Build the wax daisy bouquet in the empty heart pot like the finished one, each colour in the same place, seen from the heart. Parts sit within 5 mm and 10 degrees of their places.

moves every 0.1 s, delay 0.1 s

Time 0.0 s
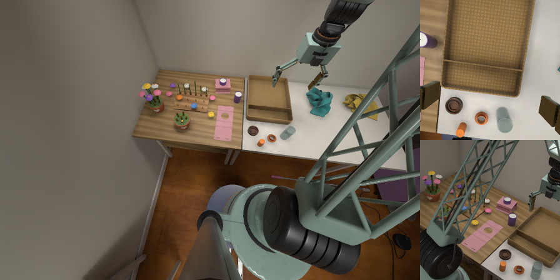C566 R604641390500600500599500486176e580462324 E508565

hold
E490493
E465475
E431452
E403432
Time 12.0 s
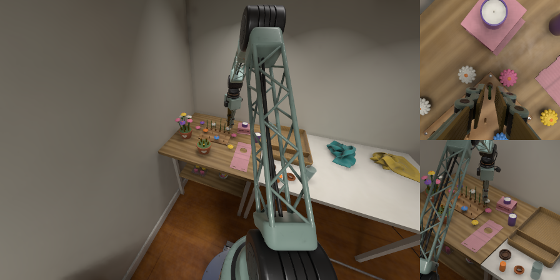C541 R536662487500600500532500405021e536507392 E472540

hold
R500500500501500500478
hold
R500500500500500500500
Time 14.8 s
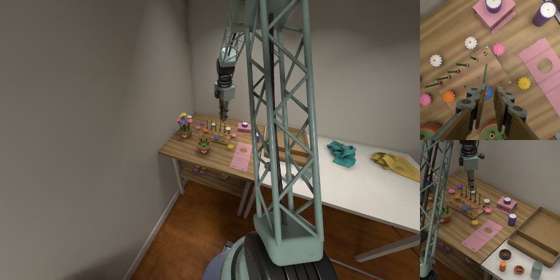C541 R519631465504599510550507413018e525477363 E472540

R500505504500482494500
R499507503500482494500
R499507502500482494500
R500507503500482494500
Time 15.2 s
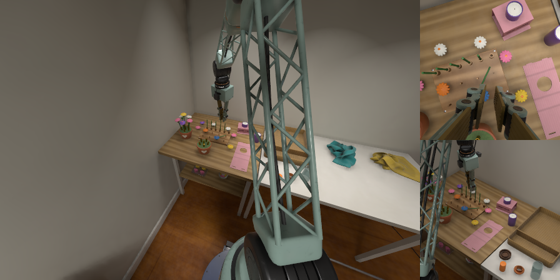C541 R518633467509599511571501430018e523479364 E472540

R500508503500483494500
R500508502499483494500
R499507501499483494500
R500507502499483494500
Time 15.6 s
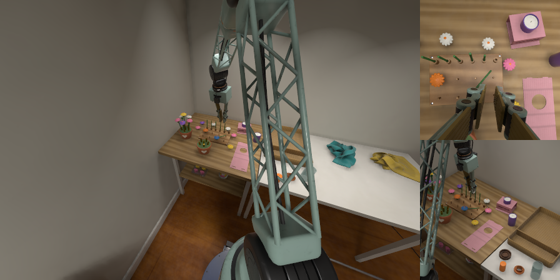C541 R518637468515598513587494451018e520480365 E472540

R500507502499482494500
R500507503498483494500
R500507502498483493500
R500508502498483493500
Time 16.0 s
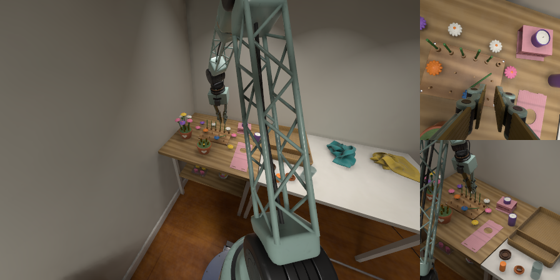C541 R519640469519597515596485476018e518482367 E472540

R499508501498483493500
R500507502497483493500
R500507502497483493500
R500507502497483493500
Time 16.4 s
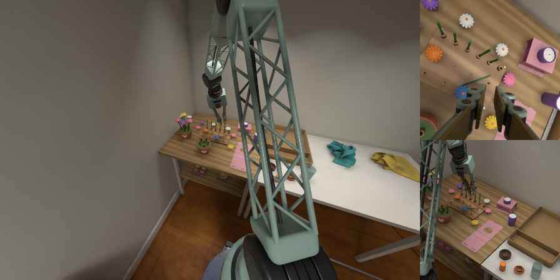C541 R518643470525595517597474502018e515484369 E472540

R499507501497483493500
R499507501496483493500
R500508501496484493500
R500508502496484493500
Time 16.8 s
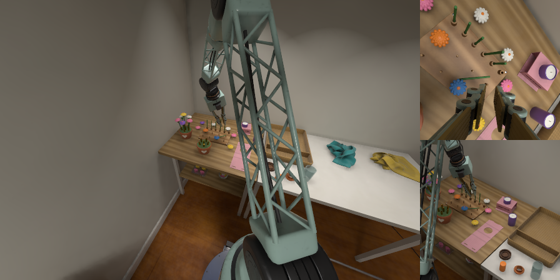C541 R518646470530594519590466528018e512486370 E472540

R500507502496483493500
R500507502496483493500
R500508501495484493500
R500508501495484492500
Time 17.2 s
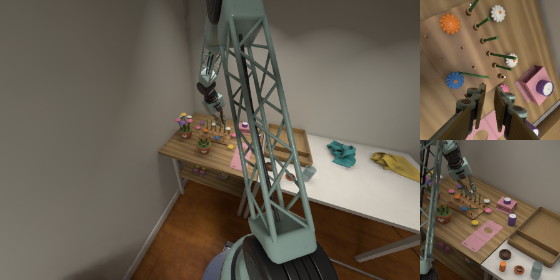C541 R518650471534592521576460552018e509488372 E472540

R500507502495484492500
R500507501495484492500
R500507501495484493500
R499508501494485493500
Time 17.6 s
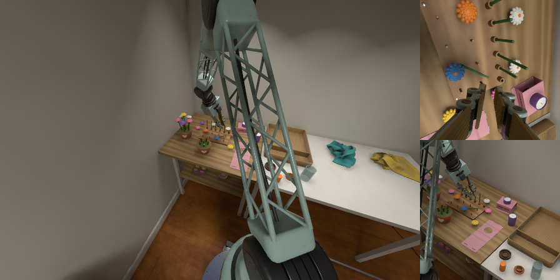C541 R518653472540589522556457571018e506491375 E472540

R500507501494485492500
R500508502494484492500
R500507501494484492500
R500507501493485492500
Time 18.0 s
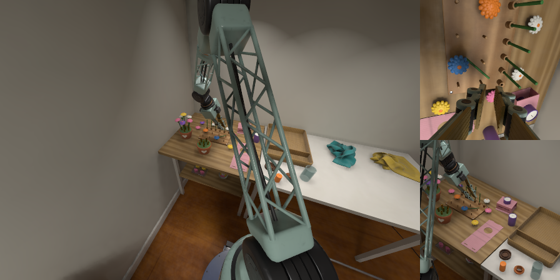C541 R518656472544587524532460586018e503494377 E472540

R500508501493485492500
R500508501493485492500
R500507501493485491500
R499507501493485491500
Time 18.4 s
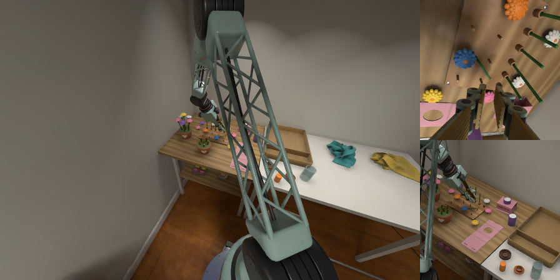C541 R518659473548584525507468594018e500498379 E472540

R499508501493485492500
R500508501492486492500
R501508501492486491500
R500507500492486491500
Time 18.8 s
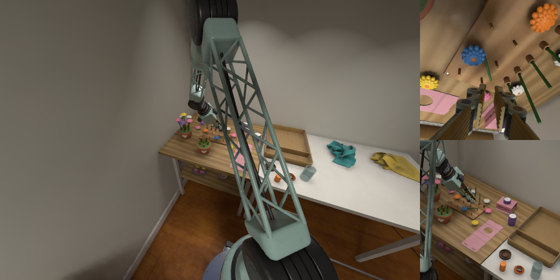C541 R518663473553581526482480596018e497501381 E472540

R500507500492486492500
R500509501491486492500
R500512501492487492500
R500514500495492494500
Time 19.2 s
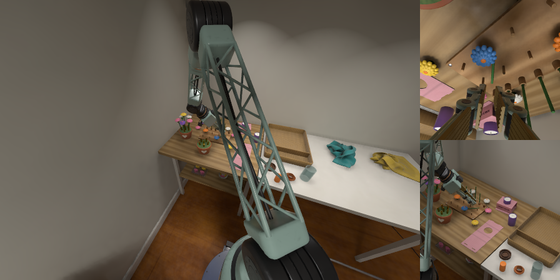C541 R518667473557577528460496592018e494505384 E472540

R500514500
R500510500
hold
hold
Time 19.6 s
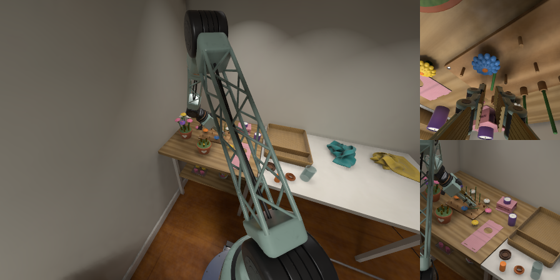C541 R518671473559576528456500590018e491510386 E472540

hold
hold
R500502500
R501504500500499501500
R501505501
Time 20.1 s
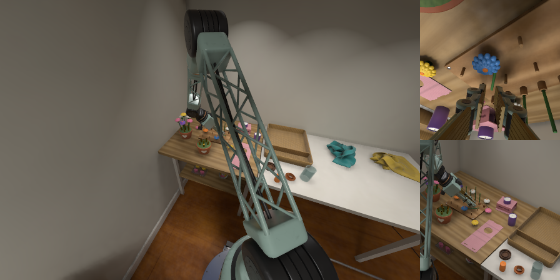C541 R518671473558576528456500590018e491510386 E472540

R501504500
R500505500
R500505500
R500505500
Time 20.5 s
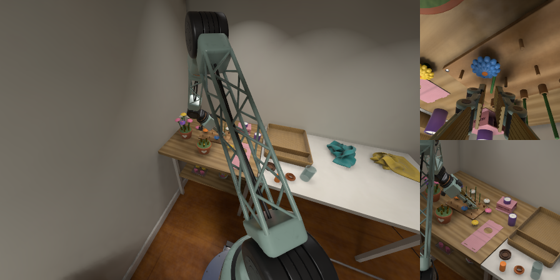C541 R519673473558576529456500590018e492511387 E472540

R500506500
R500506500
R500506500
R500505500
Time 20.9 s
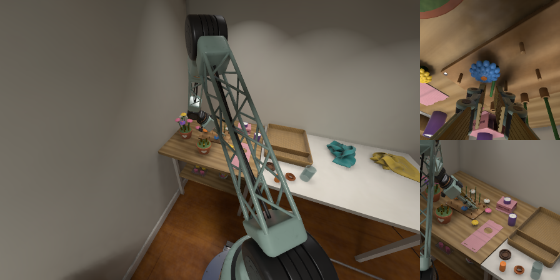C541 R519676474558576529456500590018e491512388 E472540

R500505500
hold
R500500500
hold
hold
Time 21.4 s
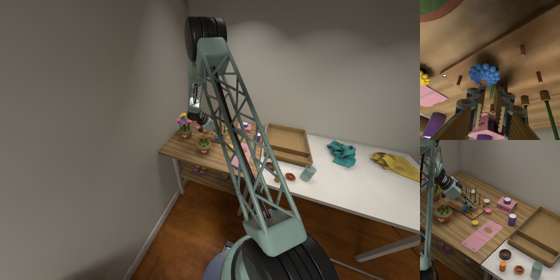C541 R519677474558576529455500590018e491513389 E472540

hold
hold
hold
R500500500500500500482
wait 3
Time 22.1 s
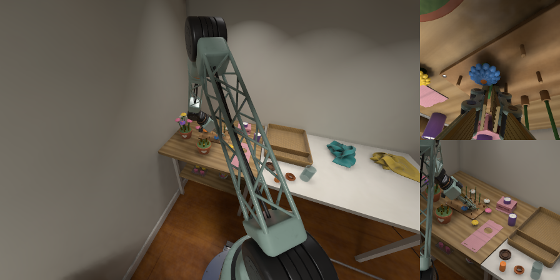C541 R519677474558576529455500590005e491513389 E472540

hold
hold
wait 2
R508493505
R514484510499500501500
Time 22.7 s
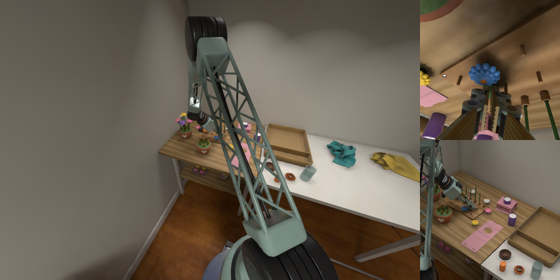C541 R519677474558576529455500590004e491513389 E472540

R511474508495500505500
R503468502492499509500
R495467494489498511500
R489473489488498513500
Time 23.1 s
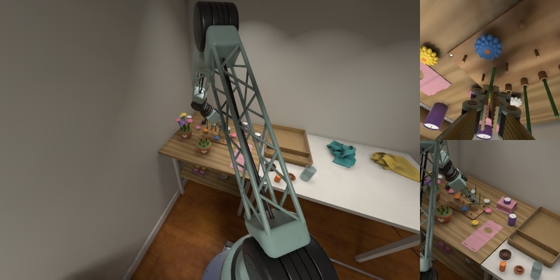C541 R522665476551583523454503589004e499506386 E472540

R484477486487499514500
R482479485487499514500
R479481484487498515500
R479484482486498515500
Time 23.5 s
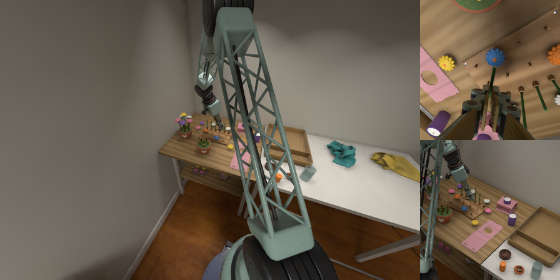C541 R515655470534593510450509586004e506496379 E472540

R478485481487498515500
R477486481487498516500
R477487481487498516500
R477489480486498516500
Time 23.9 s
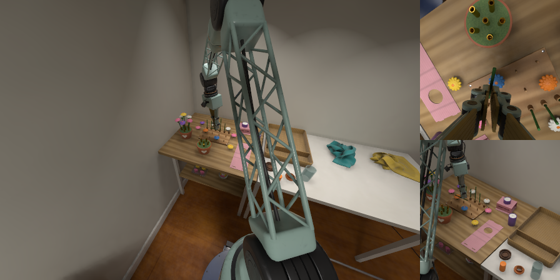C541 R506648462514599494445513582004e511492377 E472540

R476490480487498516500
R476490480487498516500
R476492479487498516500
R476493479488498517500
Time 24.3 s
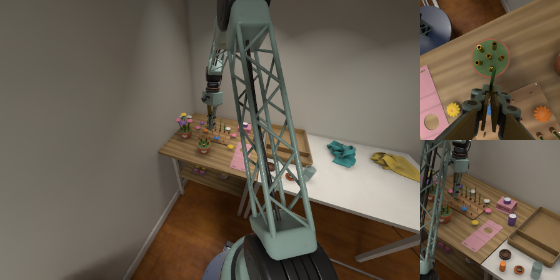C541 R496643454494597478439514578004e516492378 E472540

R476495478488498517500
R476496478488498517500
R475499479488498517500
R476501479488498516500
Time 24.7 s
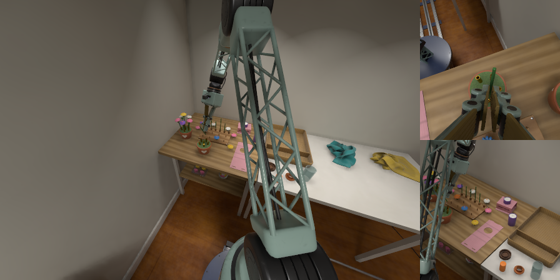C541 R486641445474589463433511574004e519495381 E472540

R479509481490499514500
R484516485492500511500
R493518492495500506500
R499515497
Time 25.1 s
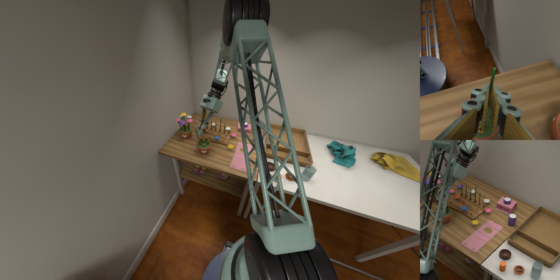C541 R478645438461579452430508571004e521502387 E472540

R501509499
hold
hold
hold
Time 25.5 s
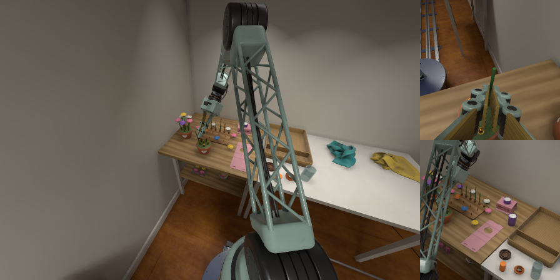C541 R478648438460578451430509571004e521506390 E472540

hold
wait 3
R501501500
R501503500
R501504500
